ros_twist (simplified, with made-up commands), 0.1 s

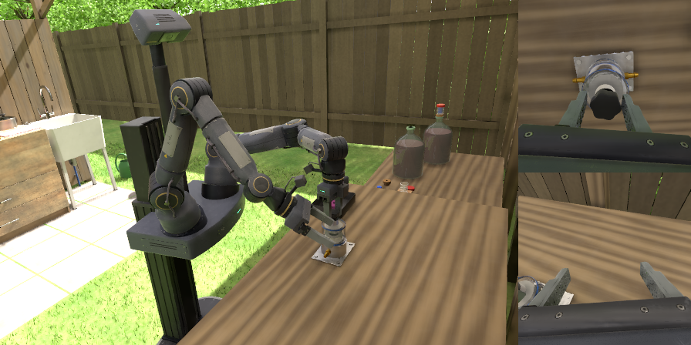R 593 -237 1045, 80 16 -57, 19 -98 0, 100. L 572 -52 992, -1 0 -100, 38 92 0, 49. Base. Camera 753 -1051 1560, -36 85 -37, 93 36 -8

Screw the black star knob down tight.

right_twist: {linear: {x: 0.000, y: 0.000, z: 0.000}, angular: {x: 0.00, y: 0.00, z: 0.00}}
right_gripper: {position: 0.100}
left_twist: {linear: {x: 0.000, y: 0.000, z: 0.000}, angular: {x: 0.00, y: 0.00, z: 0.00}}
left_gripper: {position: 0.060}
cmd_vel: {linear: {x: 0.000, y: 0.000}, angular: {z: 0.00}}
